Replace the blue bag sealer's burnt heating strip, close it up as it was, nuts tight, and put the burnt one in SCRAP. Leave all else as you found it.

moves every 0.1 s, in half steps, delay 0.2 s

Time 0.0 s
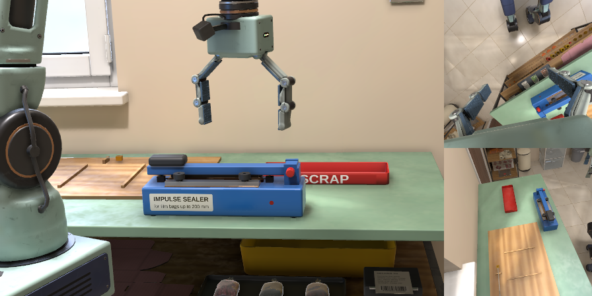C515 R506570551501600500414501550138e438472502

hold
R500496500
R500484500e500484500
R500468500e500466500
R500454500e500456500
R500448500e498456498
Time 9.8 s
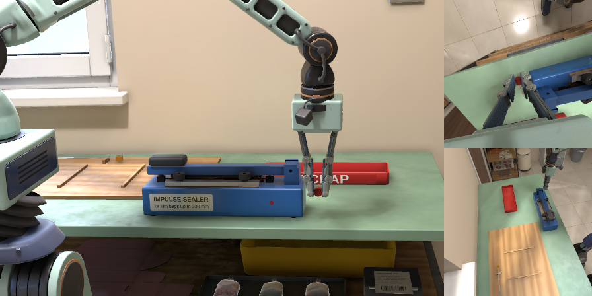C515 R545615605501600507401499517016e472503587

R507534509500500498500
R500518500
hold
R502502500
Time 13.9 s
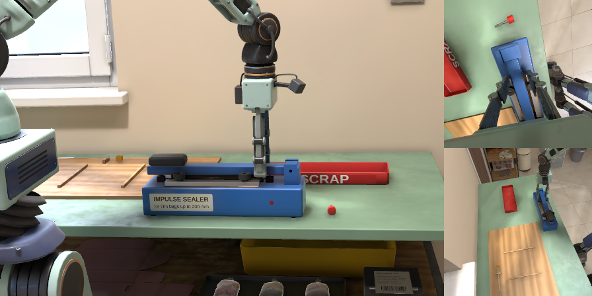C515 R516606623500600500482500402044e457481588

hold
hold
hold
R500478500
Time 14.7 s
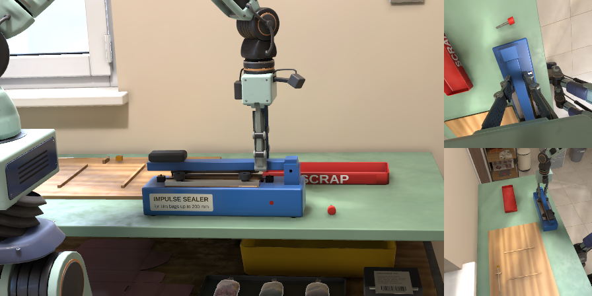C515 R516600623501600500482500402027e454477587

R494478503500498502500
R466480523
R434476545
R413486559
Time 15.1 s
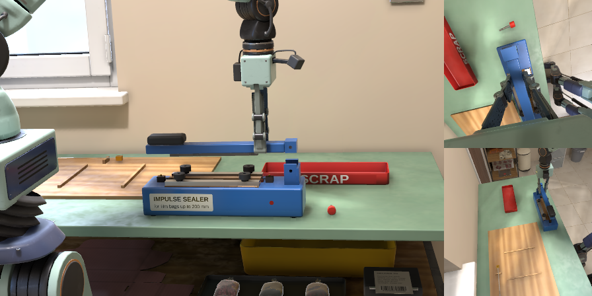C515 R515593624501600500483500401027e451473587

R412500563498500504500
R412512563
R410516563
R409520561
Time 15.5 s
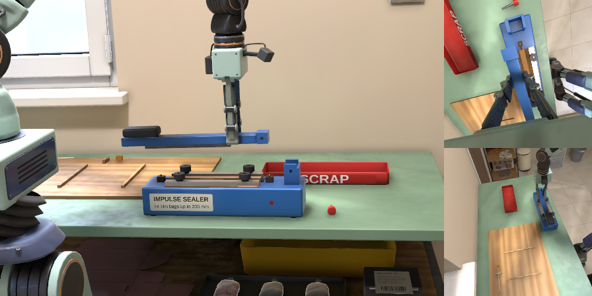C515 R497591636501600500482500402027e442469592

R411522561
R411526561
R413526561
R413528559
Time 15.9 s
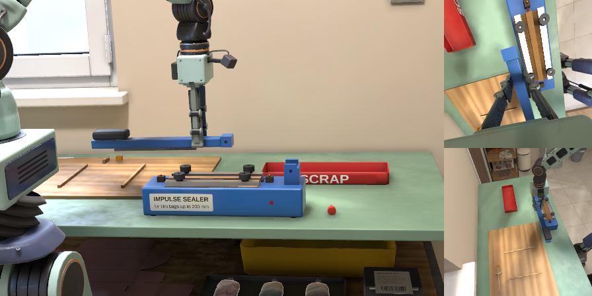C515 R478596650501600500482500402027e435469600

R415532558e466518545
R417536558e466522547
R417540558
R425550552
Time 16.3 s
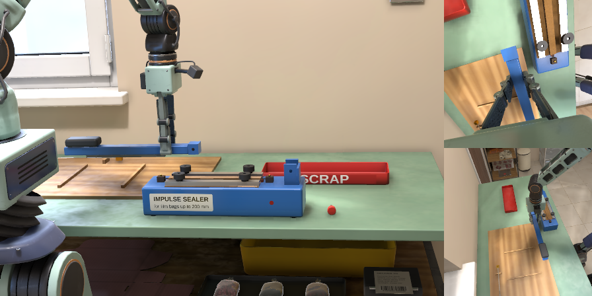C515 R460603663500600500483500402027e427473610

R436560544
R463558528
R487546507
R500524498
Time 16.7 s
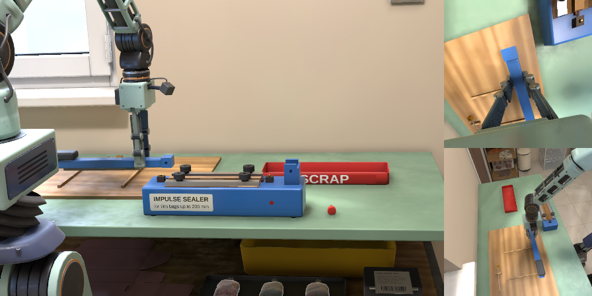C515 R444615673500600499483499402027e422481620

R502508498
hold
hold
R500498500
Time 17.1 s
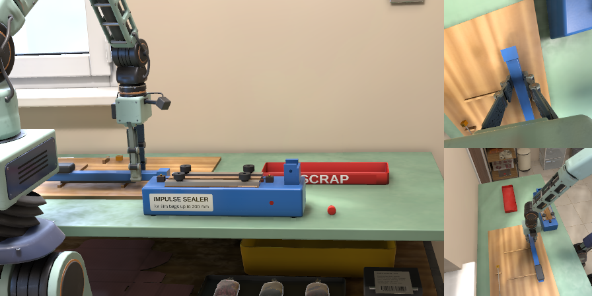C515 R444620674500600500483500401027e423483621

hold
R500500500500500500517
hold
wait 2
R500496500
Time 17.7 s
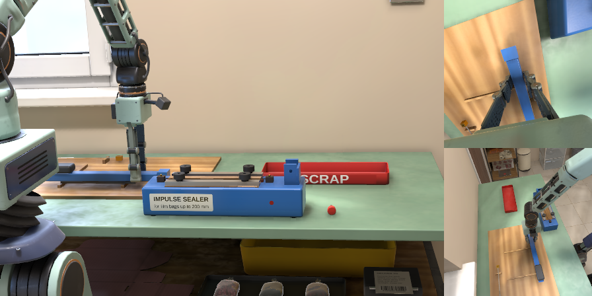C515 R444620674500600500483500401043e423483621

R500472500
R502446498500508500500
R513434487500544500500
R528436475498586500492
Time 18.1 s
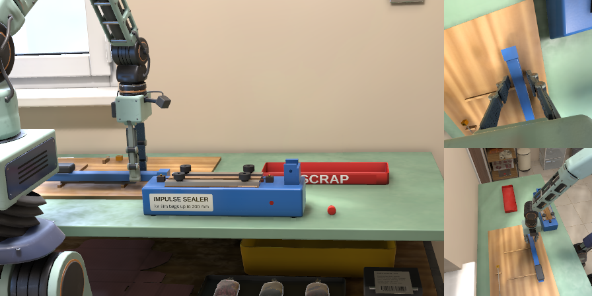C515 R444616674500600500482500402044e422479619

R540450462498606502500
R550462455498610500500
R555472450498608500500
R557476450498608500500
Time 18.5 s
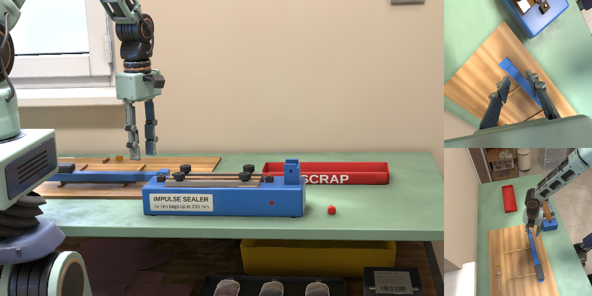C515 R451604667500600500428500431044e418472613

R559480448498610500500e489492495
R559484448498610500500
R559488448498610500500
R559490446498608500500
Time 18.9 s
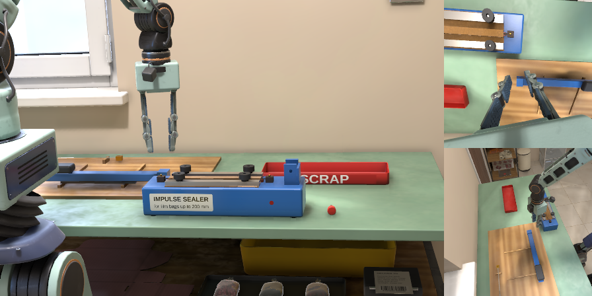C515 R463599656499600500400499506036e417469611

R559492446498608500500
R559492446498610498500
R561494446498610500500
R561496446498610500500
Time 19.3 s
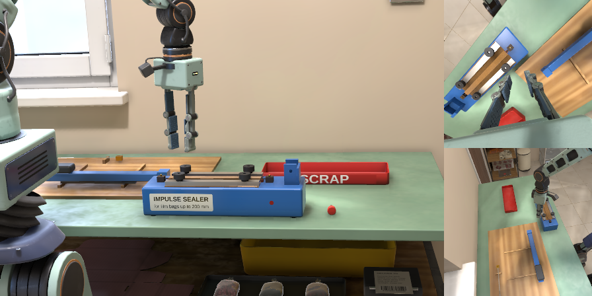C515 R476596645500600501436499577036e418470611

R561500446498610500500e512524521
R559502448498610500500
R559504448498608500500
R561506446498608500500
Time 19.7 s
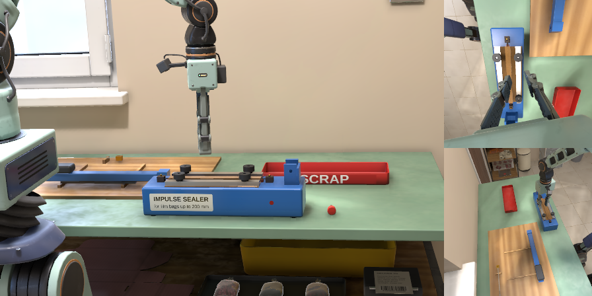C515 R489596633499600500513500599036e421474615

R559512446498610500500
R555518450498606498500
R543524464500588498500
R528526473500568500500e520536516
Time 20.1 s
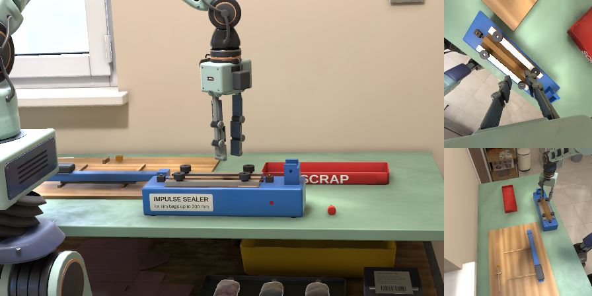C515 R501598622499600500581501559036e428482618

R513516487500536500500
hold
R500500500
hold
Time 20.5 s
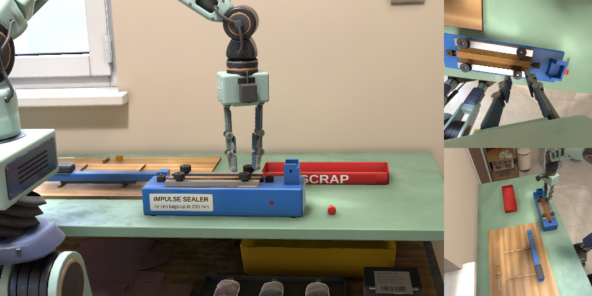C515 R507602617499600500598500522036e431487620

R500502500500500500500
Re510482481
R498500500e522464460
Re527458447
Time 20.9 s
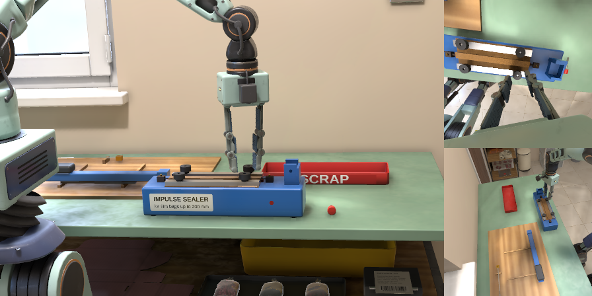C515 R507602617500600500598500522036e432486619

Re527464447
Re527470449
Re527472451
R500498500e527476451
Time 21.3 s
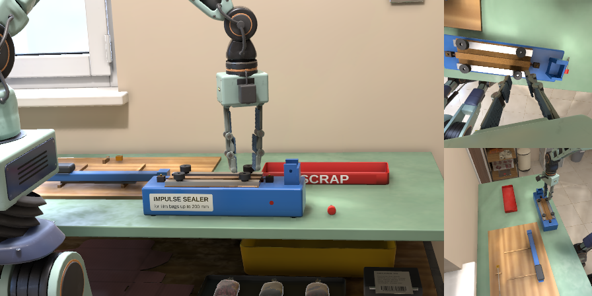C515 R506602617500600500598500522036e438478608

Re527480451
Re525486451
Re522490460
hold
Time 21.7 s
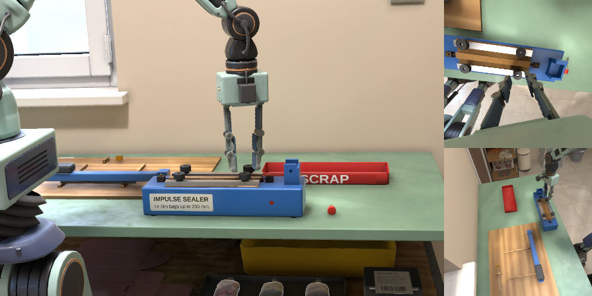C515 R506602617500600500598500522036e443474598

hold
R500500500
hold
R500500500
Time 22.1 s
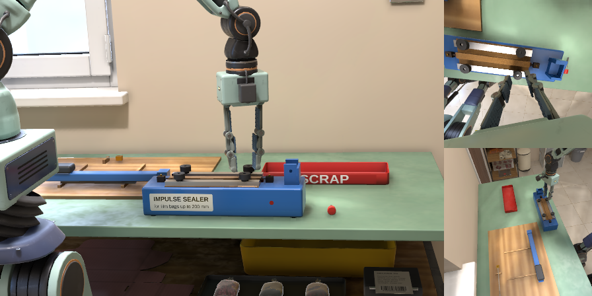C515 R507602617500600501598500522036e445473595

R498502500498500500500
R498506502498502500500
R498516502
R500528500
R500528500
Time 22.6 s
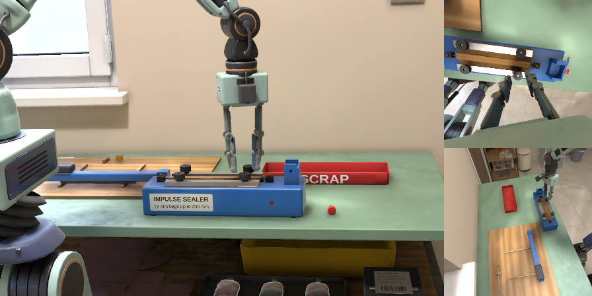C515 R506603617500600500598500521036e445474597

R500516500
R500506500500500500476
hold
R500500500
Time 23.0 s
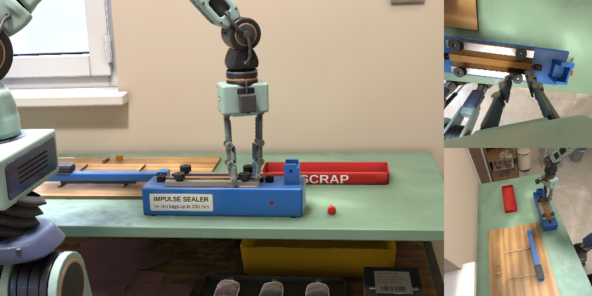C515 R506607617500600500598500521036e447476597

hold
hold
hold
hold
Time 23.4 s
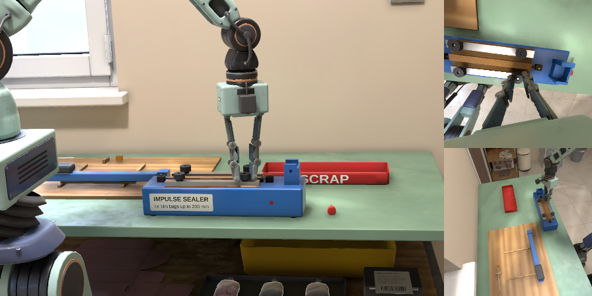C515 R506607617500600500598500521022e447476598

R500498500500454500500e510494481
R500498500500410500500
R500498500502394500500
R500498500502394500500
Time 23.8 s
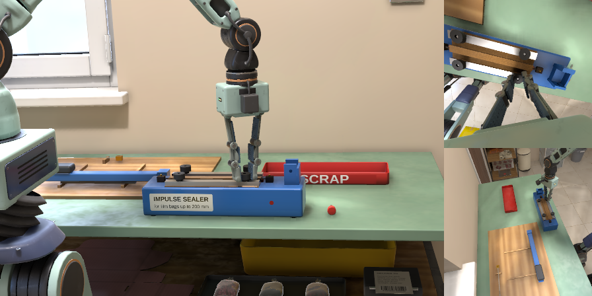C515 R506607617500600499586501551022e449476594

R500498500502394500500
R500498500502394502500
R500498500502392502500
R500498500502394502500e522500456
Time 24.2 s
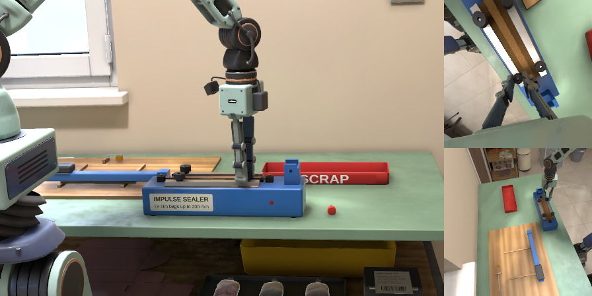C515 R506607617500600499524501597022e452475588

R500498500502394502500
R500498500502394502500
R500498500502392502500
R500498498502392502500
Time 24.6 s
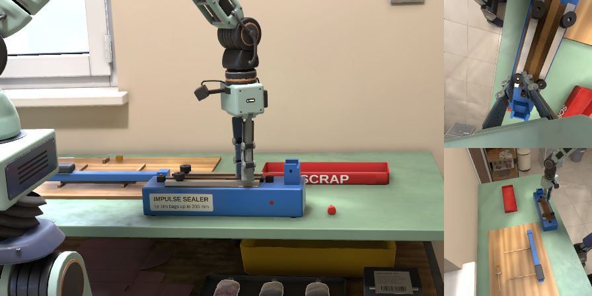C515 R506607617501600498447502585022e456476581

R500498498502392502500
R500498498502396504500
R500496498502396504500
R500496498502394502500
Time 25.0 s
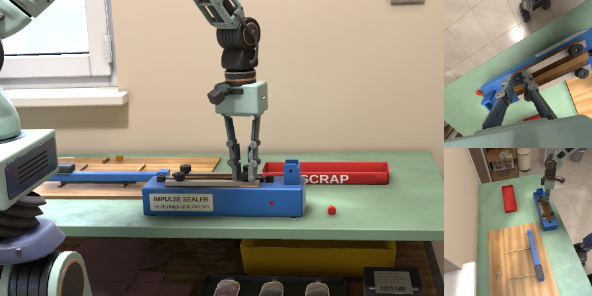C515 R506608617501600499402501521022e460477574

R500496498502394502500e524516457
R500496498502394502500
R502496498502394502500
R502496500500392502500
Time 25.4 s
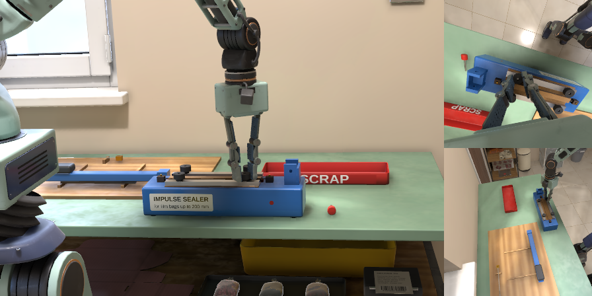C515 R506608617501600499416500445022e464480566

R502496500500394502500
R502496500502398502500
R502496498502430500500
R502496500500476500510
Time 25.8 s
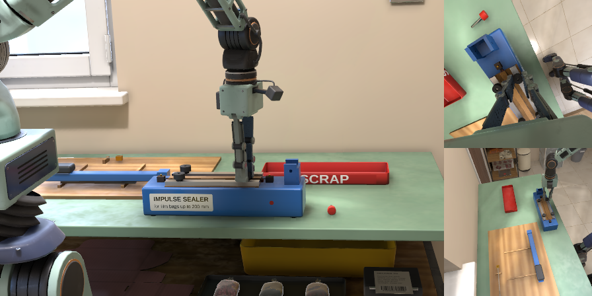C515 R506608617500600499480499402022e468484560

R502496500500536500508e496496504
R500496500500586500500
R496498500500608500500
R498502500498612500500
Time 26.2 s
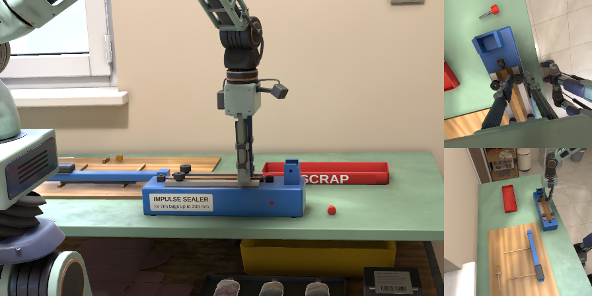C515 R507607617500600500462500407030e468483560

R500502500498610500500
R500502500498612500500
R498500500500612500500e483486530
R500500500500612500500
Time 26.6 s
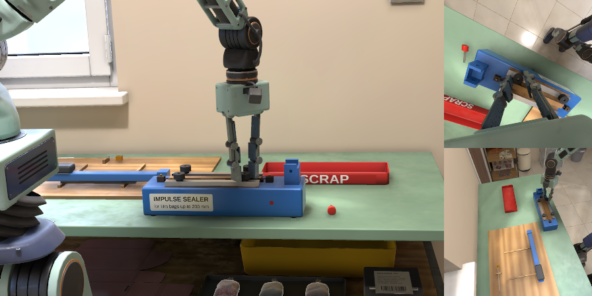C515 R506607617500600499406500466030e463479568

R500500500498610500500
R500500502498610500500
R500500500498610500500
R500500498498612500500
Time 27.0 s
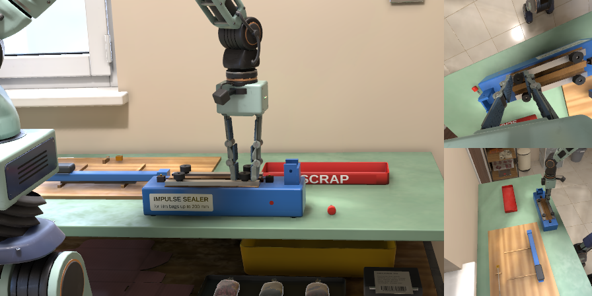C515 R506607617500600500412500547030e459476576

R500500500498612500500e483494530
R500500502500610500500
R500500500500610500500
R498500500498612500500
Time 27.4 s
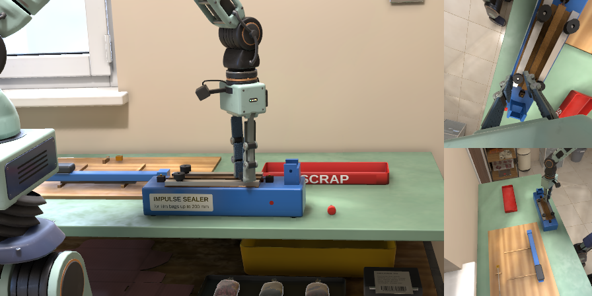C515 R506607617500600500476500597030e455475582

R500500500498612500500
R500500500498610500500
R500502498498610500500
R500502500498612500500e481504530
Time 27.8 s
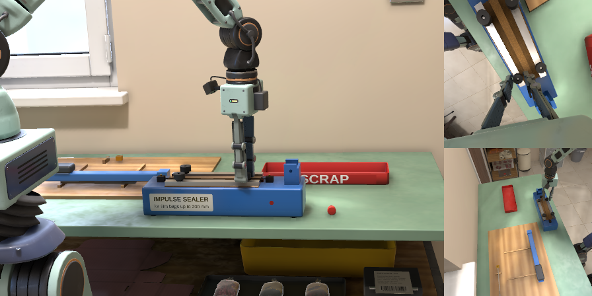C515 R506607617500600500555500583030e451475590

R500500500498612500500
R500500500498612500500
R500500500498612498500
R500502500498612498500
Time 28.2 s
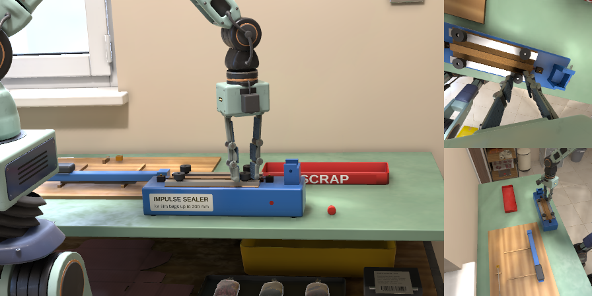C515 R506607617499600500599501515030e447476597

R500500500500610500500
R500500500500604500500
R500500500498570500500e490506517
R500500500498534500486
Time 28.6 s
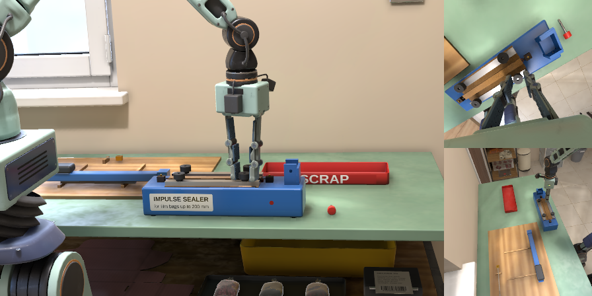C515 R506607617500600500578500438030e442479605

R500500500500512500500
R500500500500506500500
hold
hold
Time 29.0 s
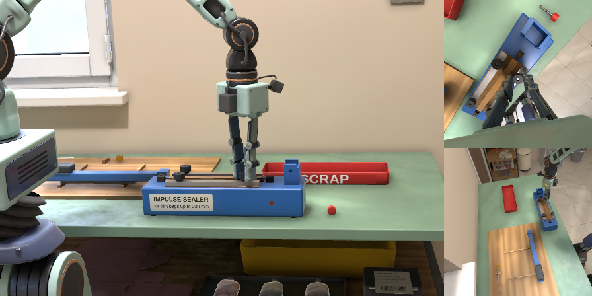C515 R506607617500600500567500425023e442479606

R500498500500500500491
hold
R500498500500474500500
R500498500500430500500
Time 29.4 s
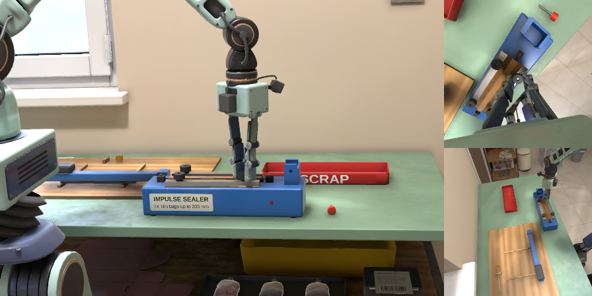C515 R506607617500600500566500425022e442479606

R500498500502398500500
R500498500502390500500
R500498500502388500500
R500498500502388500500
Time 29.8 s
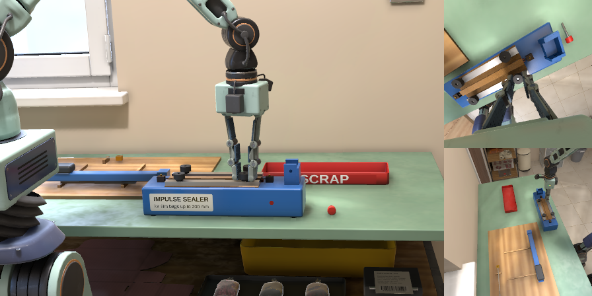C515 R506607617500600499598500481022e445477601

R500498500502388502500
R500498500502388502500
R500498500502388502500e526492455
R500498500502388502500
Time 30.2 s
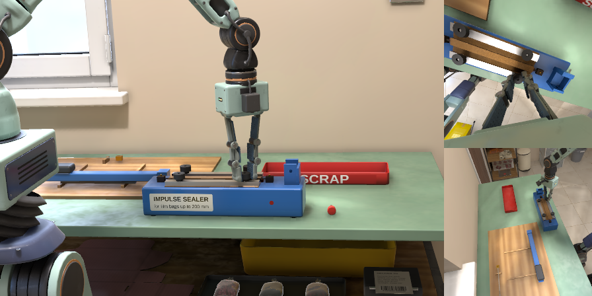C515 R506607617500600499580500560022e448475594

R500498500502390502500
R500498500502386502500
R500498500502386502500
R500498500502388502500
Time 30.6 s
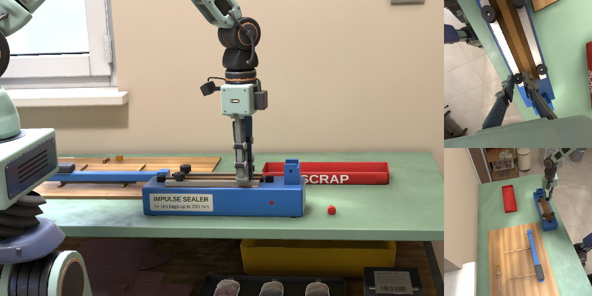C515 R506607617501600499508501600022e453475586

R500498500502390502500
R500498500502388502500
R500498500502388502500
R500496500502388504500e526512455
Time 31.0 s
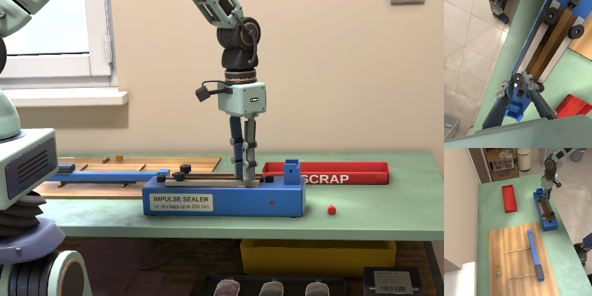C515 R506607617501600499431502573022e457475579

R500496500502388504500
R500496500502390502500
R500496500502390502500
R500496500502386502500
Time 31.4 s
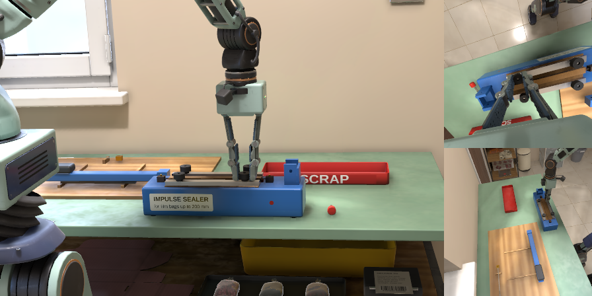C515 R506607617501600499400501499022e461477571

R500496500502388502500e522518460
R500496500502388502500
R500496500502388500500
R500496500502390500500
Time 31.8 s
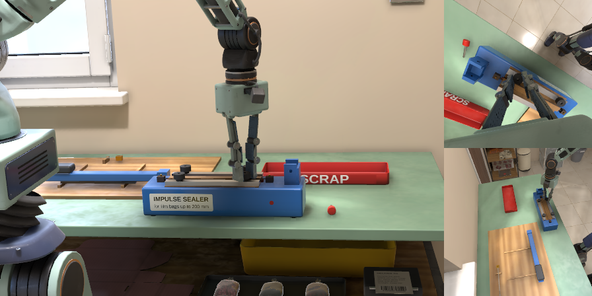C515 R506607617500600499435500424022e466481564

R500496500502410500500
R502496500502448500500
R500496500500504500510e501502492
R500496500500564500508e493490509
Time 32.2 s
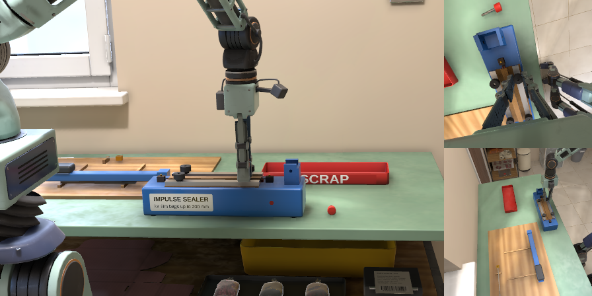C515 R506607617500600499492499400022e469484559

R500496500500600500500
R500496500500612500500
R500496500500612500500
R500496500498612500500
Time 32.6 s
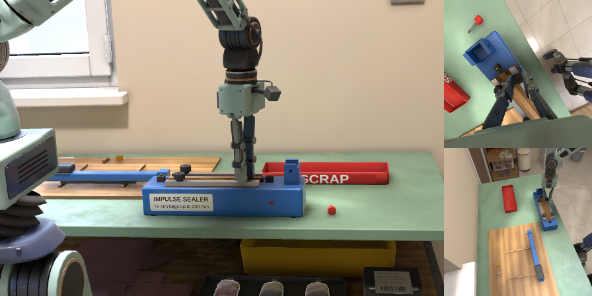C515 R506607617500600500436500424022e466481563

R500496500498610500500
R498502498498612500500
R500502498498612500500
R498500500498612500500e483492530
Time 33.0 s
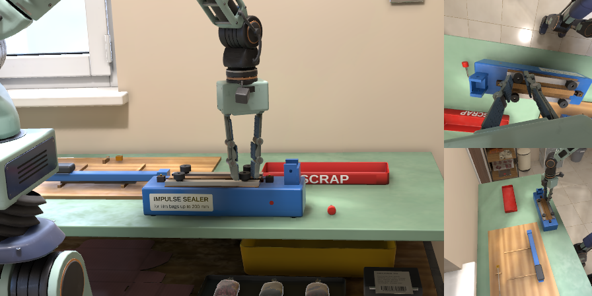C515 R506607617500600500400500496030e462478571

R500500500500614500500
R500502500500612500500
R500500500498612500500
R498500500498610500500
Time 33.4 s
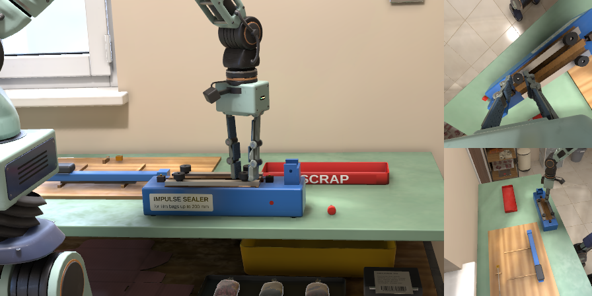C515 R506607617500600500431500572030e458476578

R500500500498612500500
R500500500498610500500
R500500500498612500500
R500500500500610500500e483500528
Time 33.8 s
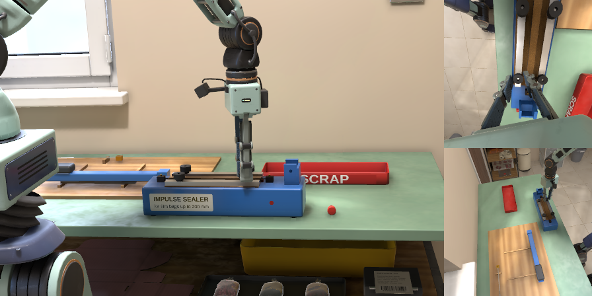C515 R506607617500600499507501600030e453475586

R500500500500612500500
R500502500498612500500
R500502500498612500500
R500500500498612500500
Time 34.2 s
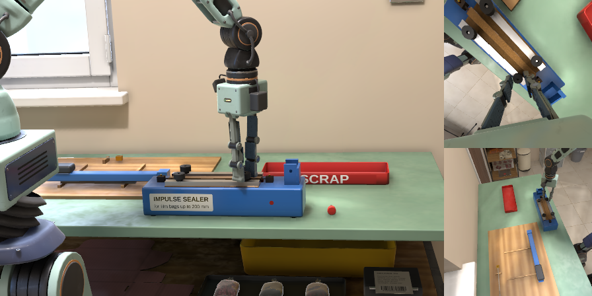C515 R506607617500600500578500562030e449475593

R500500498498612500500e483506532
R500502500498610500500
R500502500498610500500
R500500500498612498500
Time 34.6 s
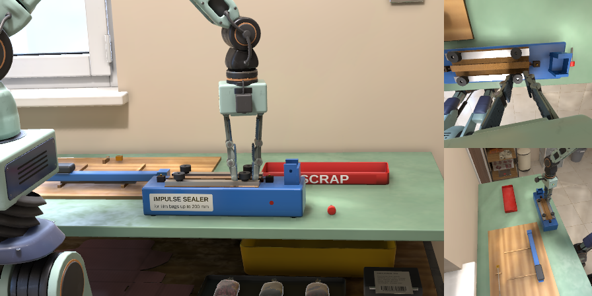C515 R506607617500600500599500484030e445477600

R500500500498590498500
R498500500500552500500
R500500500500522500486
R502498498500508500500
